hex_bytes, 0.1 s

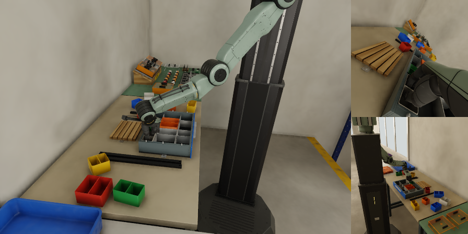R -112 605 991, -1 100 7, 17 -7 98, 0, tips 19 45 149, 31 64 150, 7 65 149, -13 52 68. Base. Camera 653, 2 43 90, 100 -4 0

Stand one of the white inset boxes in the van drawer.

800800800800800800FCC7FF7F0805800800800800800800800800800800800800
